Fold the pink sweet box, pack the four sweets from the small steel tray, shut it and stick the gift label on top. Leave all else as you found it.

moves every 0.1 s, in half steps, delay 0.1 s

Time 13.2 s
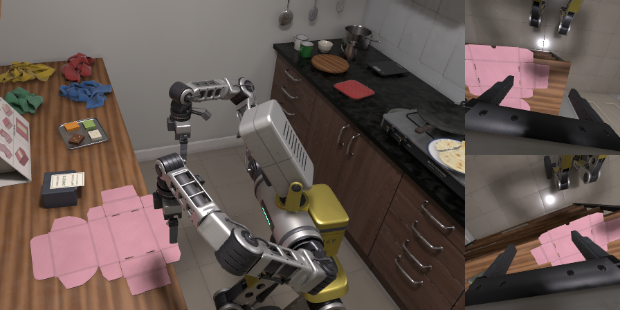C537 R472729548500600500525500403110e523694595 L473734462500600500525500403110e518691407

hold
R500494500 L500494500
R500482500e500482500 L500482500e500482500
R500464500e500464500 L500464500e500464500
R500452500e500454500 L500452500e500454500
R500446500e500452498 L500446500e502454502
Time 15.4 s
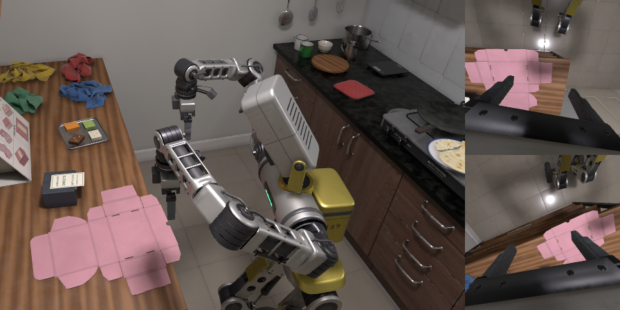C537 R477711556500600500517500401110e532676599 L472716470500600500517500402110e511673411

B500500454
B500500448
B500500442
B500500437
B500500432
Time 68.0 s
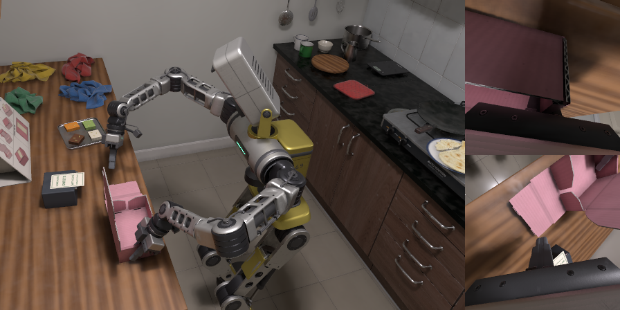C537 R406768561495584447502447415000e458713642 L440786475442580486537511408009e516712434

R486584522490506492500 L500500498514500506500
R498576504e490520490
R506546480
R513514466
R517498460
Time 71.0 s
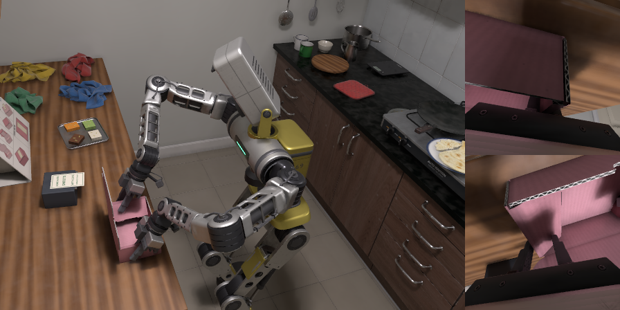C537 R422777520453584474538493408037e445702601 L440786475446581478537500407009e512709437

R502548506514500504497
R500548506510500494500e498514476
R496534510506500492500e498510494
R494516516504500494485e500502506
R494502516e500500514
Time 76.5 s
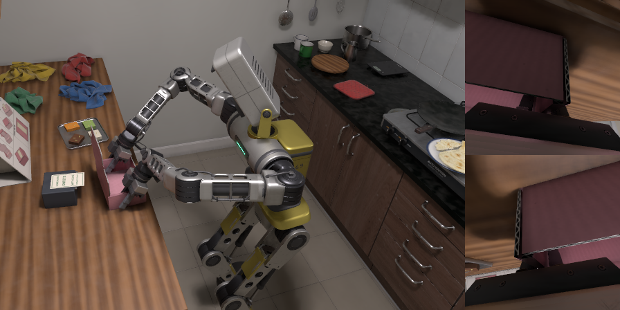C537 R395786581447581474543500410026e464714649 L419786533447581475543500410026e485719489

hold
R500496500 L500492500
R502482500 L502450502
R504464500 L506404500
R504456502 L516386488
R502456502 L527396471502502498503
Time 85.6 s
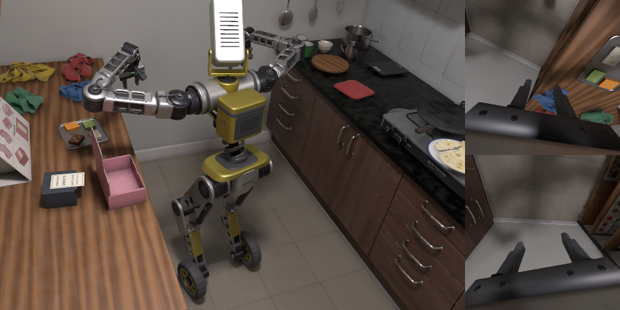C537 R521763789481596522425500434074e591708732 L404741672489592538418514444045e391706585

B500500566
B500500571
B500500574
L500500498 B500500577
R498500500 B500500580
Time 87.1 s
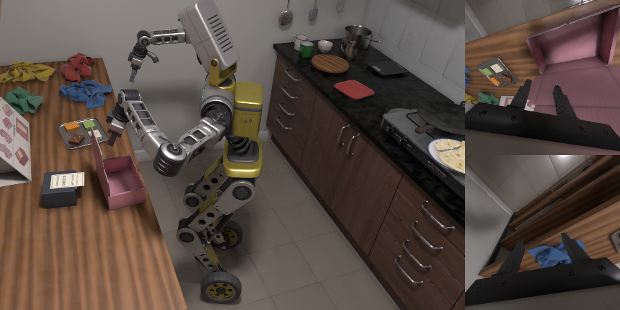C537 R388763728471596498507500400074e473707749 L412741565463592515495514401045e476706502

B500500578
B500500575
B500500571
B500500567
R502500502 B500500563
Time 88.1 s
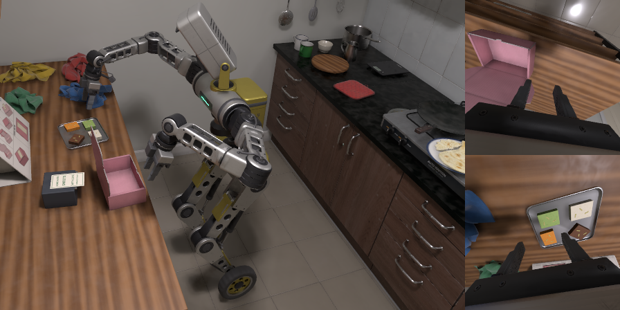C537 R355763660475596485552500414074e422707717 L450741525461592496541514410045e536706497

R500500502 B500500530
B500500524
B500500518
R500500502 L498500500 B500500512
hold
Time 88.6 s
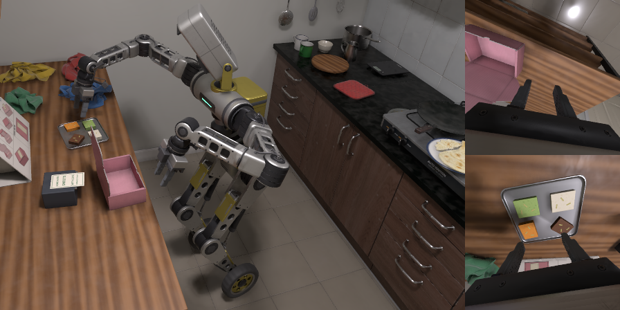C537 R353763647477596483559500419074e415708709 L459741519461592493548514413045e546706499

hold
hold
hold
hold
R530524487500504500497
R563548473500508500494
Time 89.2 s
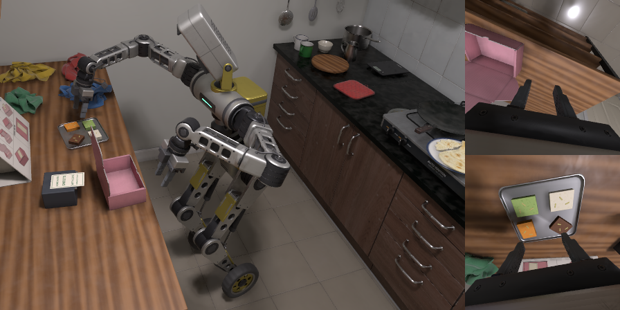C537 R353763646476596483558500419074e415708710 L459741519461592493548514413045e546706499

R577558467500510500500
R571552469500510500500
R546532481500506500500
R516512492
hold
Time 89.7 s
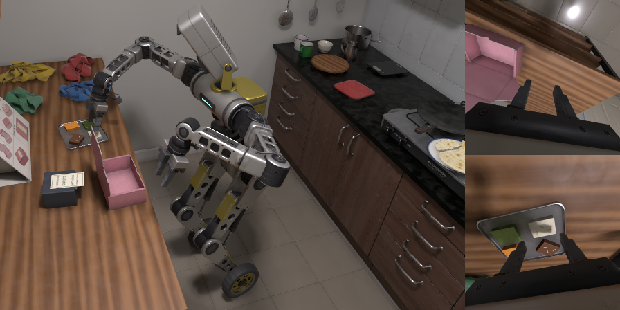C537 R369775640475596485552500415068e416711711 L459741519461592493548514413045e546706499

hold
R502530500
R502558500
R502558500
R500540500
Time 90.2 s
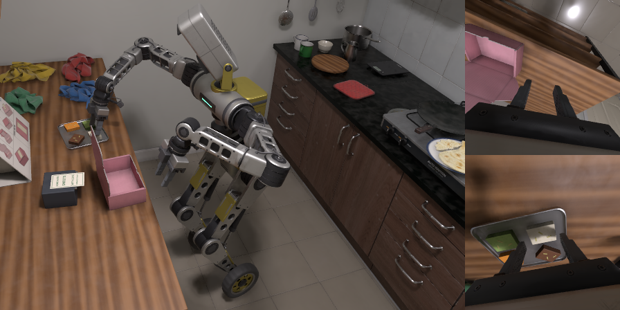C537 R369783640475596485552500415068e415713710 L459741519461592493548514413045e546706499

R500520500
hold
hold
R500498500500500500486
hold
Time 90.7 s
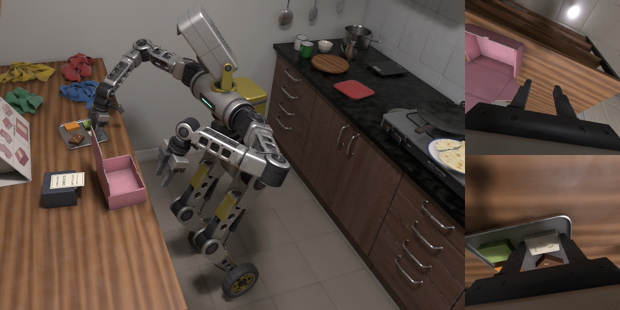C537 R369787639475596485553500415068e414713709 L459741519461592493548514413045e546706499

R500500500
hold
R500496500
R500470500
R500444500
R502456500e506486506
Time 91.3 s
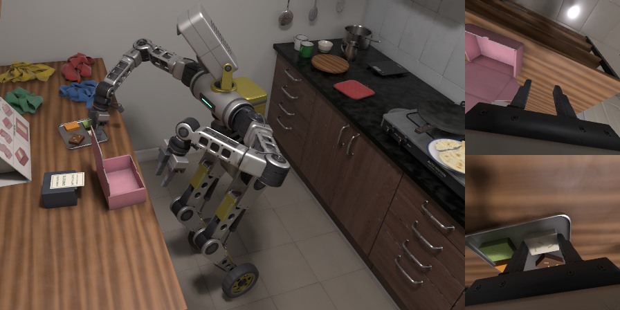C537 R369783639475596485552500415057e415712711 L458741519461592493548514413045e546706499

R502484500
hold
hold
R506460482
R517428460500502500500
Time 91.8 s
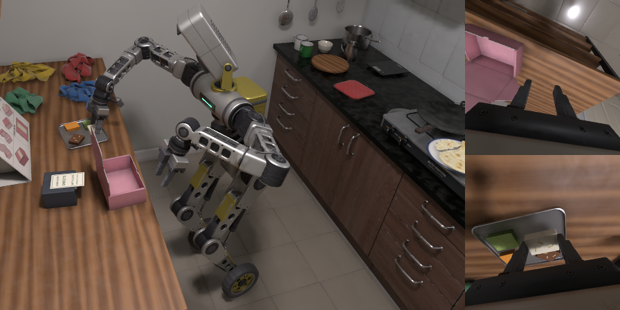C537 R370779640475596485553500415057e415711711 L459741519461592493548514413045e546706499

R533440429
R546474407500504500500e463464433
R550492395500504500500
R550490393500504500500
R552492393
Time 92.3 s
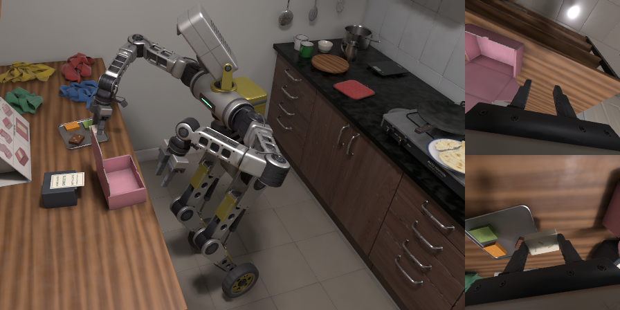C537 R380768617474596486550500413057e406702693 L459741519461592493548514413045e546706499

R550490391498502500500
R552492391498504500500
R552492393e490480390
R550494393500502500500e498484388
R550496393500504500500e506490386
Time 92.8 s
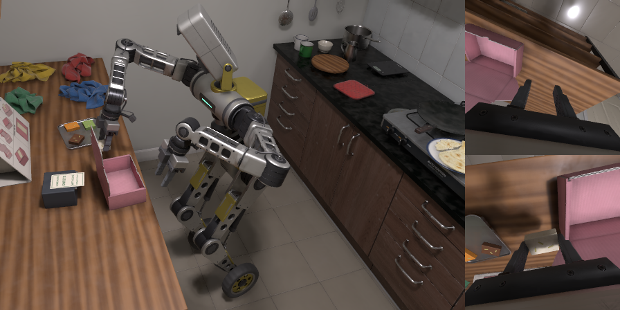C537 R394765589474596486547500412057e402697663 L459741519461592493548514413045e546706499

R552500393e514498388
R550500393498502500500e524500390
R550502393498504500500
R548506395
R534528409498502500500
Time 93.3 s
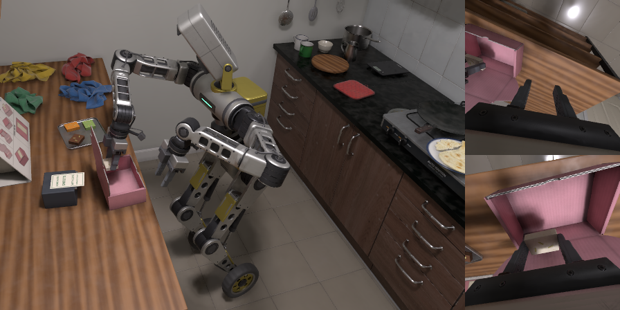C537 R408766560474596488544500410057e410698633 L459741519461592493548514413045e546706499

R517554426
R503580458
R494592484500500502500
R492574500
R496544502
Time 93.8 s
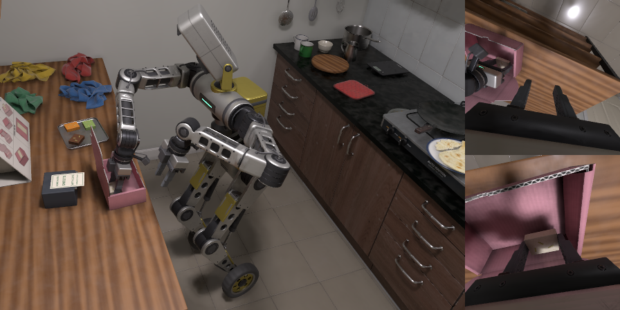C537 R411783547474596488543500410057e414710621 L459741519461592493548514413045e546706499

R498520502
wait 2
R500500500
hold
R500500500500500500513
hold
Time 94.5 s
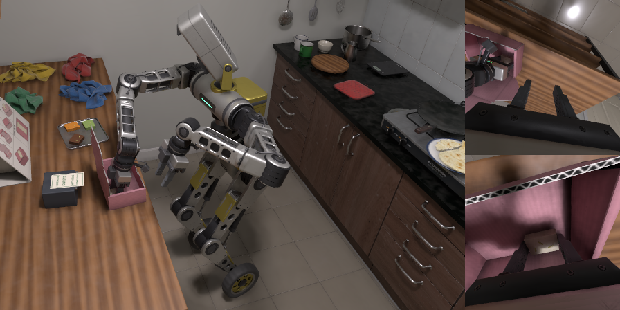C537 R411787547473596487543500410057e414712621 L459741519461592493548514413045e546706499

hold
hold
R502472502
R508424504
R504394518
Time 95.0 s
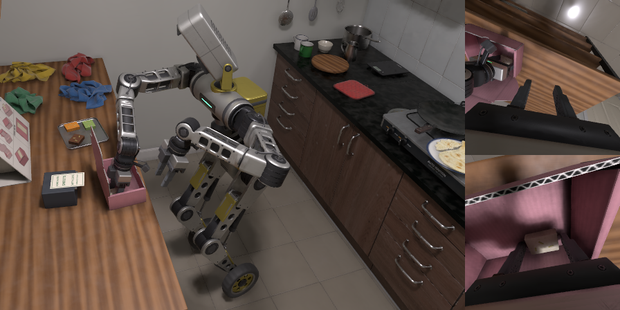C537 R411783547473596487543500410070e414708623 L458741519461592493548514413045e546706499

R491400542
R473430571500498498500
R458466595e462466597
R448490609500496500500
R444500611
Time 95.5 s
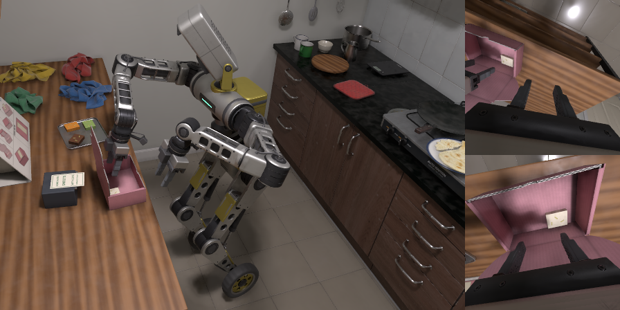C537 R406764561474596487544499410070e408697638 L459741519461592493548514413045e546706499

R444500613502498500497
R446500613502498500500
R444502611502496500500
R444506611
R446510611500498500500e514516610
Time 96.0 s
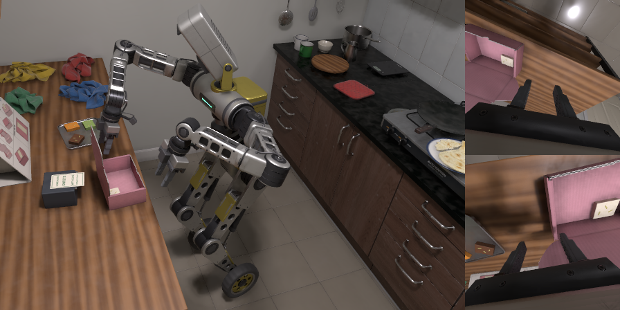C537 R390764594474596486547500412067e403699675 L459741519461592493548514413045e546706499

R446514611500498500500e522518606
R446514611502498500500e528524601
R446516611502498500500e534526595
R444514611500498500500
R444514611500496500500
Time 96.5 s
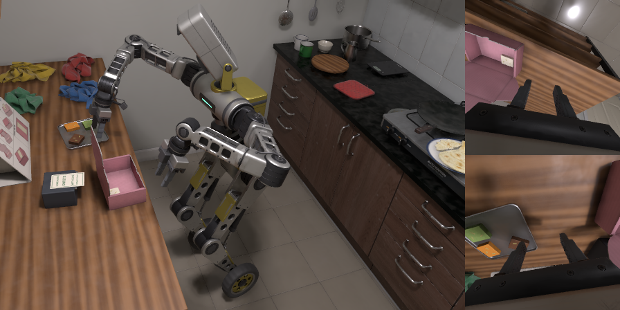C537 R375768623474596485549500413067e411705702 L459741519461592493548514413045e546706499

R446514611
R446516609502498500500
R448520603502498500500
R452530595
R467528569500498500500
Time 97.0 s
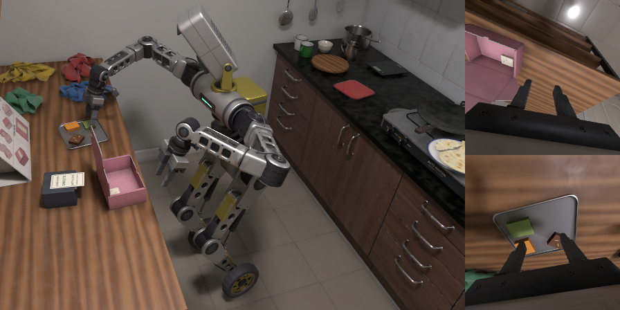C537 R362772649475596485551500414067e419712715 L459741519461592493548514413045e546706499

R485514532
R496502506
hold
hold
R502530500
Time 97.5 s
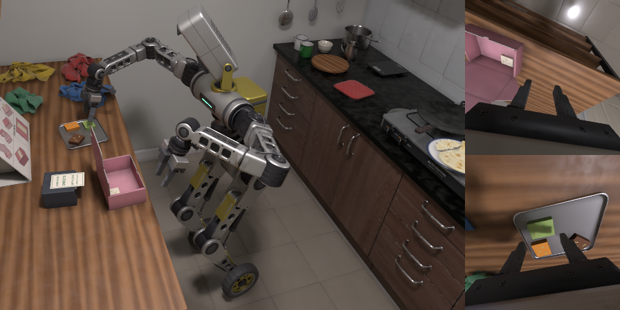C537 R357775659475596484552499415067e422714718 L459741519461592493548514413045e546706499

R502558500
R500558500
R500540500
R500520500
hold
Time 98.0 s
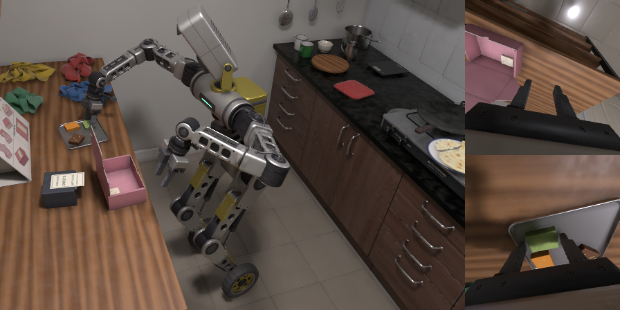C537 R358787659475596484552500415067e420715717 L459741519461592493548514413045e546706499

hold
R500500500500500500487
hold
hold
hold
R500494500500500500496
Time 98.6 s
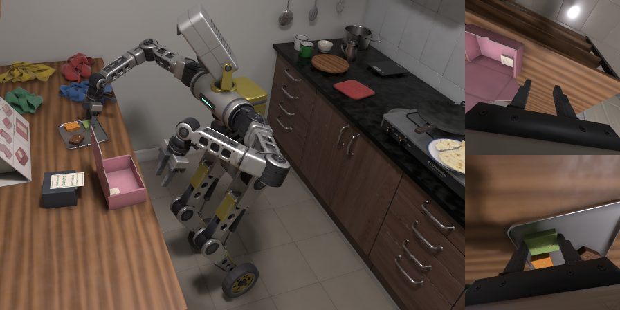C537 R358787659475596484552500415058e420715717 L459741519461592493548514413045e546706499

R500468500
R500444498
R502456498
R500484500
hold
